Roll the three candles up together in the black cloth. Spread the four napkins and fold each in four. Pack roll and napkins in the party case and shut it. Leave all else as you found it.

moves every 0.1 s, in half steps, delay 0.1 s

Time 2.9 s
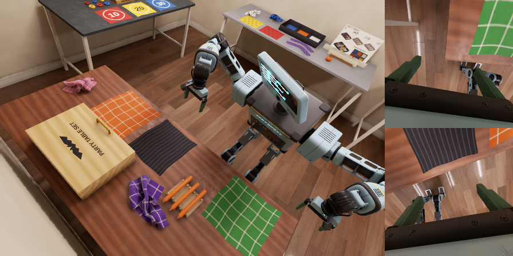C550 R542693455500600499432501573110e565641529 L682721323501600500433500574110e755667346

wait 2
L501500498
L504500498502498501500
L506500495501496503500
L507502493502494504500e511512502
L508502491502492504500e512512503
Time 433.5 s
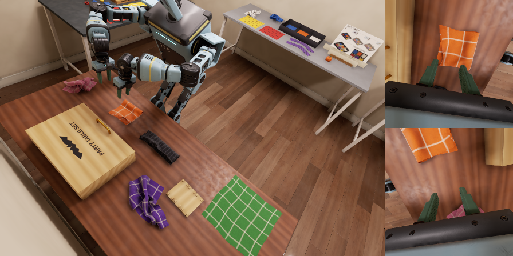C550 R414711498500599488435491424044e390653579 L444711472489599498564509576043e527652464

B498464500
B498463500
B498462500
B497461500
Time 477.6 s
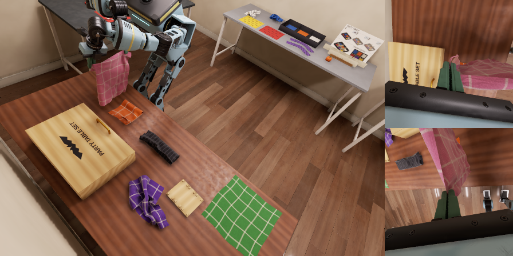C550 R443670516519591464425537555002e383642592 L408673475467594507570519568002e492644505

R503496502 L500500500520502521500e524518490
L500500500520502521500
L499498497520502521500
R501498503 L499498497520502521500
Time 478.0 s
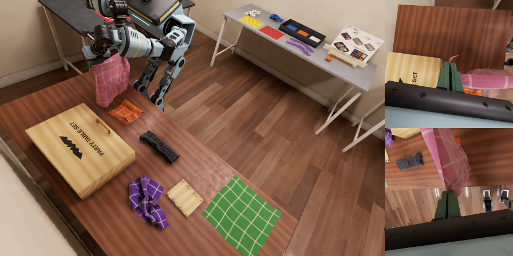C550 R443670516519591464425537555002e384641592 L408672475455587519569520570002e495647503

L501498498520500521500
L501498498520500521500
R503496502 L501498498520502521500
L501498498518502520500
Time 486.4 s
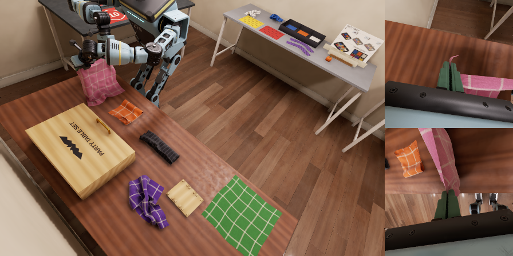C550 R411701543518591464425537555002e346661617 L377702503447581526561515577002e479663511

R520500485 L517500482 B501488501
R516500487 L516502484 B500490501
R515498488 L515500486 B500492501
R513498492 L512500489 B500493500
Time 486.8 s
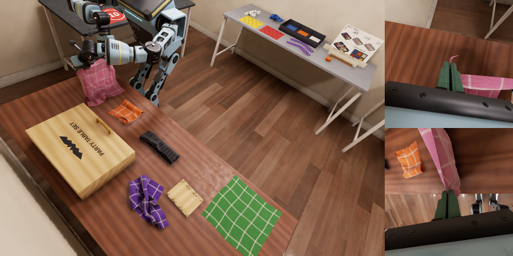C550 R411701543518591464425537555002e345660616 L377702502447581526562515577002e478663514

hold
R501500498
L502498497
R504500498
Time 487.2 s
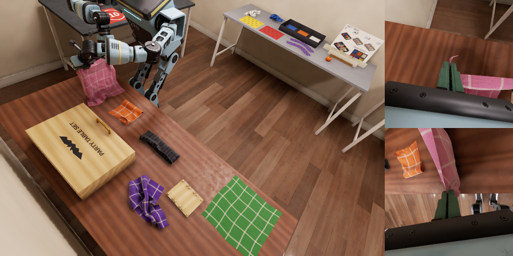C550 R411701543518591464425537555002e345660616 L376702503447581526562515577002e478664515

hold
hold
R500500500 L500500500
hold
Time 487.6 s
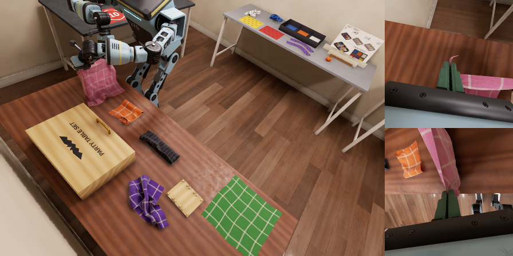C550 R411701543518591464425537555002e345660616 L377702503447581526562515577002e478664515

hold
hold
hold
R498502503 L496502502
R494506505 L492506504498500499500
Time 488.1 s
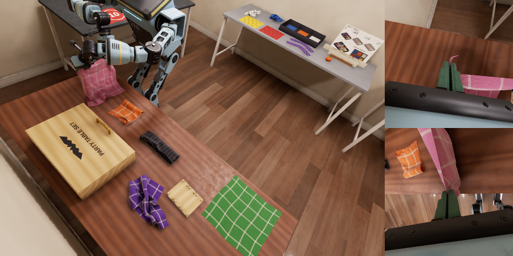C550 R411702543518591464425537555002e345660616 L377702503447581526562515577002e478664515

R489512509 L489512509498498496500
R485518514 L484518513498496496500
R480522518 L479522517498496496500
R477524520 L478526519497496493500
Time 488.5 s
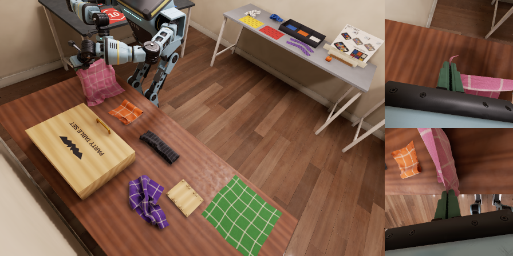C550 R408705546518591464425537555002e342663619 L373706505449583524561515578002e475664516

R477526520 L475526519497494493500
R477528520 L475526519497494493500
R478526521 L475526519497494493500
R477526520 L476526518496494495500
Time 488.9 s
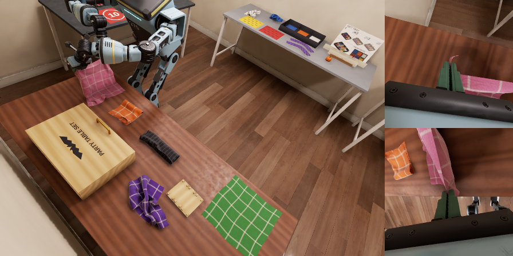C550 R402711550518591464425537555002e337667625 L368711510453586521558513580002e469665518

R477526520 L477526520498496496500
R477526520 L477526520499496494500
R478526521 L477526520497494493500e469498513
R477528520 L476526518497494493500e471496514
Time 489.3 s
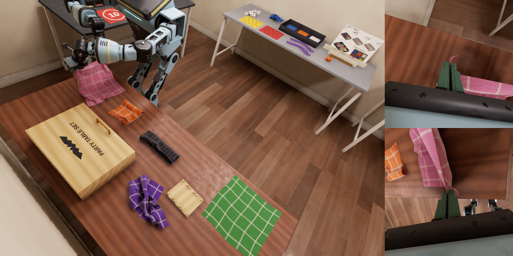C550 R398716554518591463425537555002e334669629 L364716514455587518556512582002e465666519

R477526520e484508528 L476526518497494493500
R478528519e484508528 L478528519496494495500
R479528520 L478528519496494495500
R481530521 L478532519497494493500
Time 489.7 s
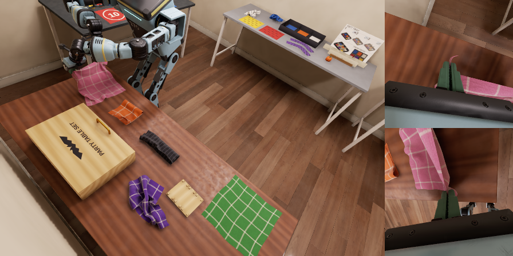C550 R392723559518591464425537555002e330673636 L358723518459590514553511584002e457667524

R479528520 L478528519497494493500
R479530520 L479530517497494493500
R480530518 L479530517496494492500
R479528517 L479528517495494494500
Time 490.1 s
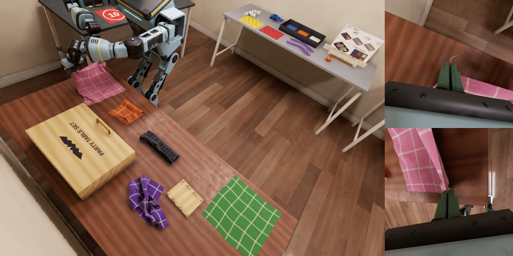C550 R388729562518591463425537555002e328676642 L353729522464593510549510586002e449669529

R479528520 L479528517496492495500
R479528520 L479530517497492493500
R480530518 L479530517497494493500
R480532518 L479530517496494495500
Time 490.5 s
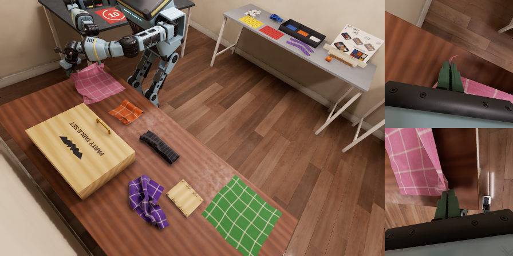C550 R384735566518591463425537555002e326679646 L349735526467594507546510588002e444671533

R480530518 L480532515496492495500
R482528516 L480530515496490495500
R484528516e494502520 L483528515496492495500
R485524514e495502518 L485522512496494495500
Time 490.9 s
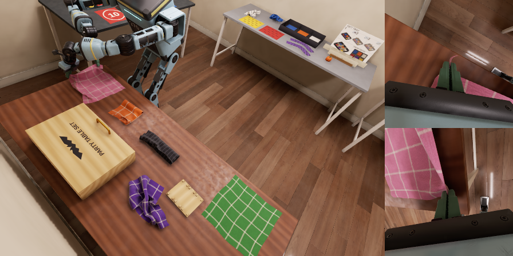C550 R379742570518591463425537555002e325682653 L345742530471596502540510591002e435675543

R489516509 L490516508498496496500
R494510505 L494512505499496497500
R498506503 L496506502
hold
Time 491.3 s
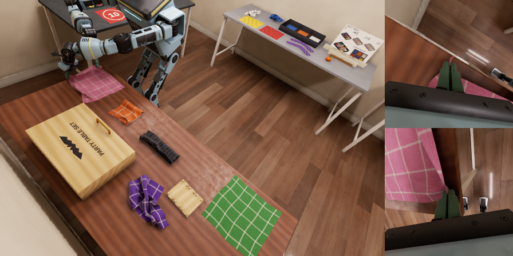C550 R377745571518591463425537555002e324682654 L343745531474596501538510592002e432676547

hold
hold
R500500500499498497500 L497502501500498500500
R499500502 L497502501498496499500
R497502505 L497504505497492498500
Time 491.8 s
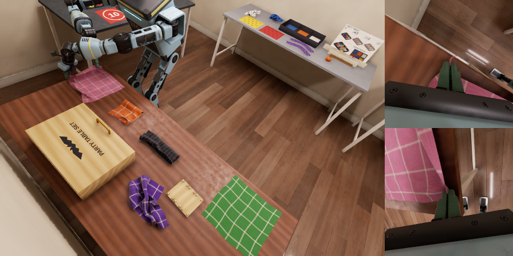C550 R377745571519591463425537555002e324683655 L343745531474596500537510592002e431676548

R496504507498500499500 L495504504498490496500
R496506507498500496500 L494508505497486493500
R494508508496498495500 L493510507497484493500
R493506507
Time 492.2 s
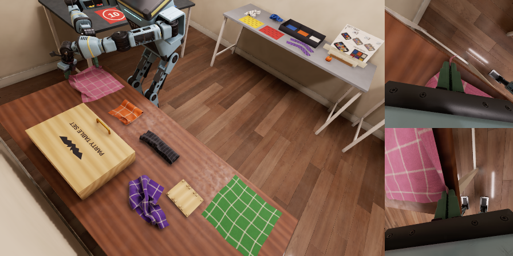C550 R376746573521590462426540554002e324683658 L342746532478597496528510595002e426677556

R496504507497500498500 L499502502498496499500
hold
R499502502
L498500499
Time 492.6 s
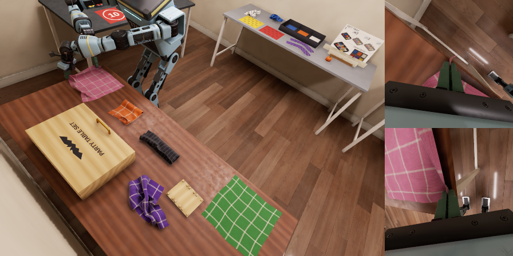C550 R375747573522589461426542553002e323684660 L342747533479598495526511596002e426677557

R500502500
hold
R500502500500498500528 L501500498500500500540
R499500502 L500500500500500500540
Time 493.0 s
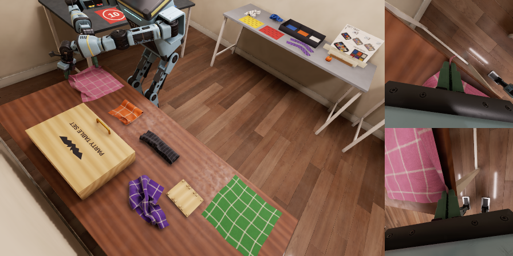C550 R375747573522589461426542553002e323684660 L341747533479598495527511596003e425677558

R496498502 L500500500500500500534
R496496502
R495496504
hold
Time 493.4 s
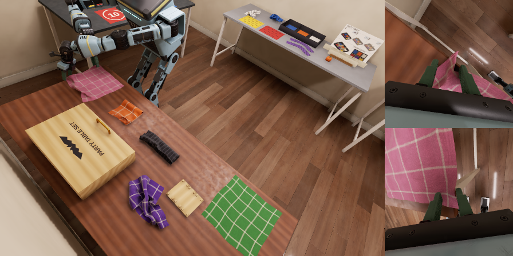C550 R375746574522589461426542552030e323684661 L342747533479598495527511596044e425677558

R497498501
hold
hold
R499496502503502502520 L500496500500498500540
R498492503505502503500 L503490499502494501540
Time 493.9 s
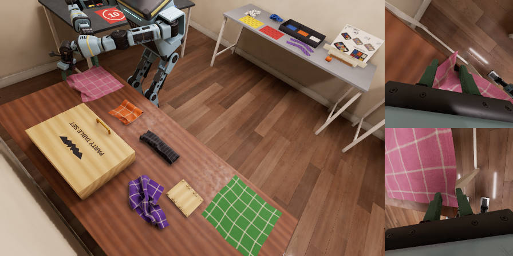C550 R374746574522589461426542552030e323683661 L342747533479598495527511596044e425677558

R499484504505502506500 L507482500501488503540
R501478506509502508500 L511478502501482506540
R500472507509504511500 L514470505503476507530e531468444
R502470508511504512500 L516468501504474505500
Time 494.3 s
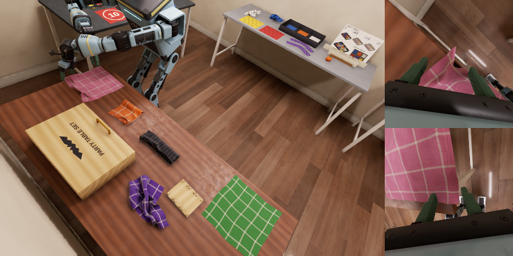C550 R374742576517592466425534556050e323680658 L343743533477597493515511598099e432673546

R504472505513502513500 L517472500502472504500
R509478501511502512500 L516480498502470504500
R514484497510502510500 L512484493503470502500
R516488494510502510500e510480456 L511488491504470501500
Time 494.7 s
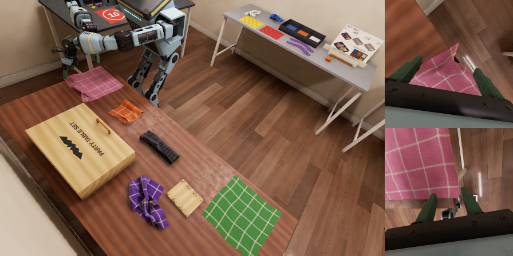C550 R375737576508596472424524560050e323677653 L346737533475596489496510599107e435668541

R517490492510502510500 L511492491503472499500
R520492492510502510500 L512494489501472498500
R520492492509502508500 L512494489501470498500
R518492491509502508500 L513494492503470499500e501488498
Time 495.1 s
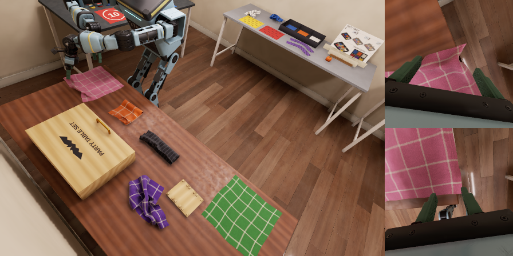C550 R379735575501598479423514562050e326673643 L349735531478596486475508596107e437667540

R520492492509502508500 L511494491503472499500e501488498
R520492492509502508500 L511494491503472499500e501492498
R517494492507502507500 L510498492503474499500e500496500
R513492492505502506500 L508492491501478498500
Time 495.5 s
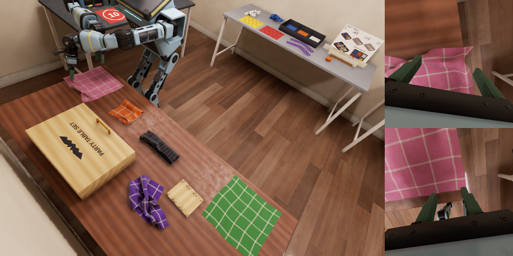C550 R384733573494599487423504564050e332670633 L352734528482597483452506587107e437664539

R509496497505502503500 L506498495501486498500
R506498499503500502500 L504498498500492500500
R504498498 L503498499500496500500
R501500498 L500500500500498500500
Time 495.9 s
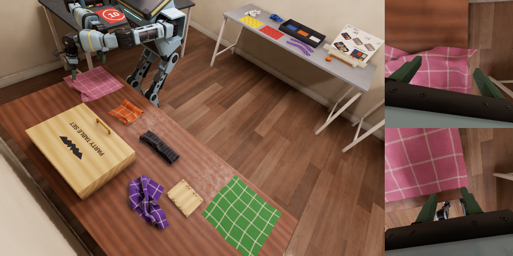C550 R386732572491599490424500565050e334670630 L353733527484597482443506582107e437664539

hold
hold
hold
B501505500
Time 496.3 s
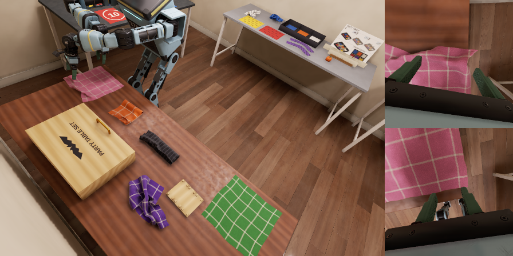C550 R386732572491599490424500565050e334670630 L353733527484597482443506582107e437664539

B503512500
B505520500
L503500495 B507526500
B508530500
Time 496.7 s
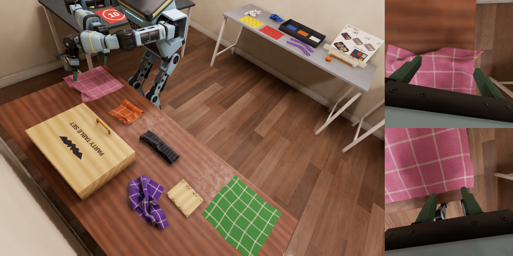C550 R389732567491599490424500565050e336670626 L356733523485597482443507582107e440664535

B508530500
B507527500
B506522500
B504516500
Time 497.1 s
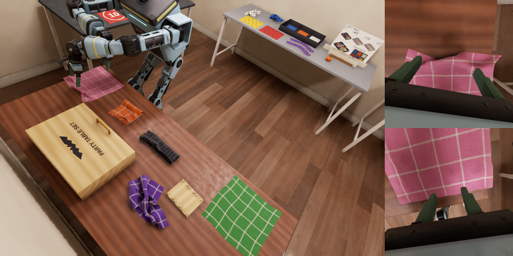C550 R397732556491599490424500565050e344670615 L364733511484597482443506582107e447664525

hold
hold
hold
hold
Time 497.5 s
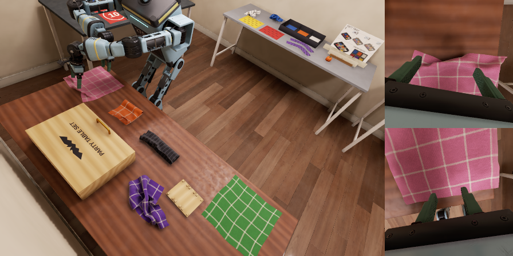C550 R398732555491599490424500565050e346670612 L365733510484597482443506582107e450664521

hold
hold
hold
hold
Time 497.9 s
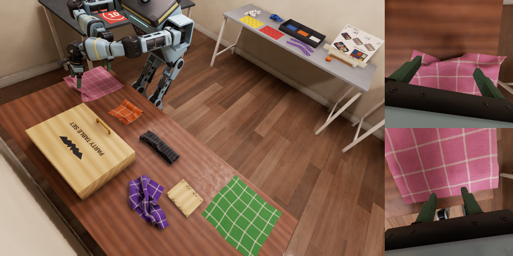C550 R399732554491599490424500565050e346670612 L365733509484597482443506582107e450664521

L500504500500498500500
L499508497503494499500
L498512496504488501500
L498516496504484501500
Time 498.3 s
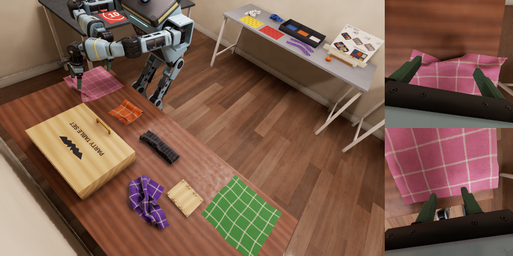C550 R399732554491599490424500565050e346670612 L365734509485597482440505580107e449665522

L498522496506482499500
L497526493507478500500
L497524493507480500500
L497520493506484499500
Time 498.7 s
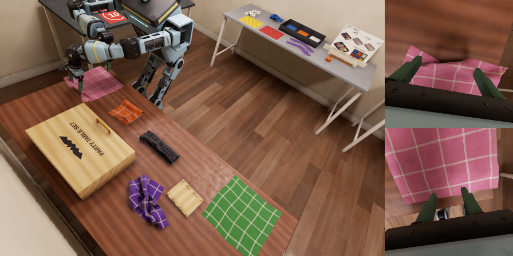C550 R399732554491599490424500565050e346670612 L365739508488598485429502571107e447668525

L498514496504488501500
L499510497502492501500
hold
hold
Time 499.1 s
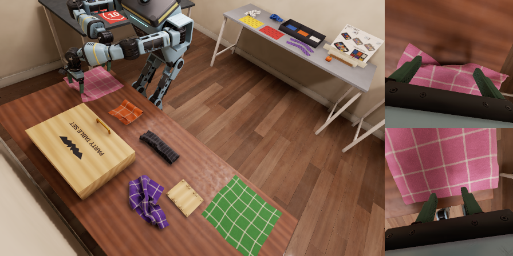C550 R399732554491599490424500565050e346670612 L365742507489598486424500565107e445672527

L497500501500500500500
hold
hold
L501502498
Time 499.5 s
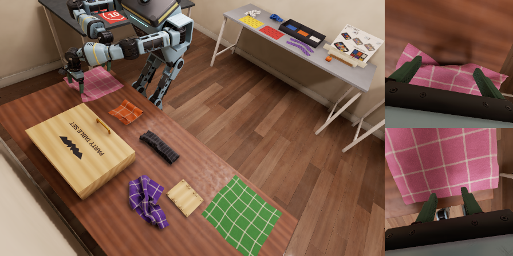C550 R399732554491599490424500565050e346670612 L364742507489598486424500565107e445672528

L501504498
L499508497
L499512497
L499518497
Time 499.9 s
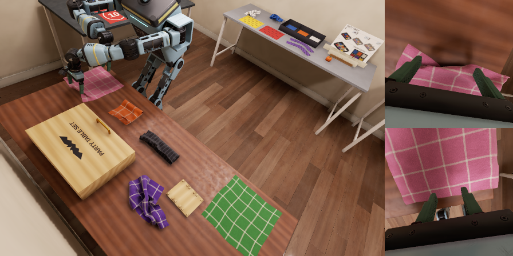C550 R399732554491599490424500565050e346670612 L364743507489598486424500565107e445672528

L499520497
L499518497
L499514497
L499510497
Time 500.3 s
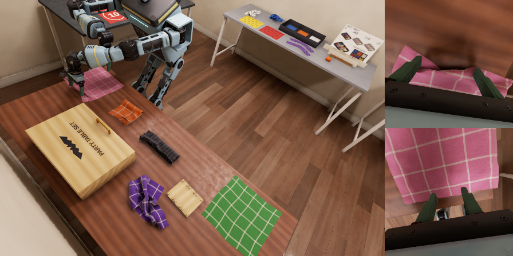C550 R399732554491599490424500565050e346670612 L364748506489598486424500565107e444675530

L498508499
hold
hold
hold
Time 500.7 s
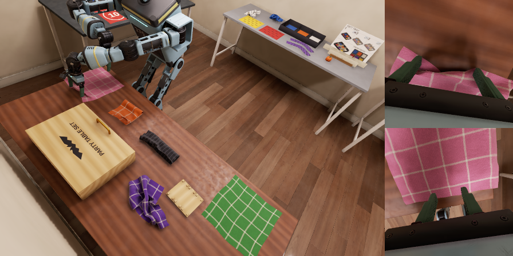C550 R399732554491599490424500565050e346670612 L364749506489598486424500565107e443676531

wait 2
L500502500
L500504500
L500506500
L500506500
L498508499
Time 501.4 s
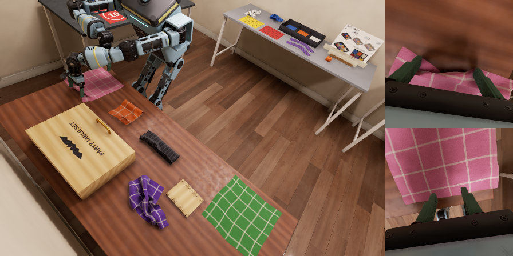C550 R399732554491599490424500565050e346670612 L364749506489598487424500565107e443677532

L498508499
L500506500
L500500500
hold
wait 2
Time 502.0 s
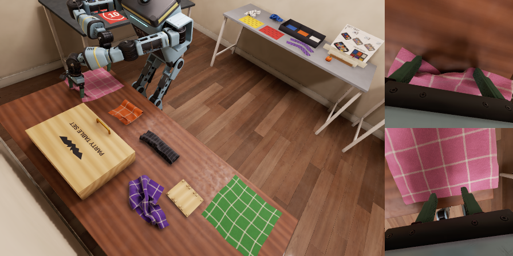C550 R399732554491599490424500565050e346670612 L364750506489598486424500565107e442678533

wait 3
L496502495498498503500
L492502490497498505500
L489502488494500505500
L487500487494500505500
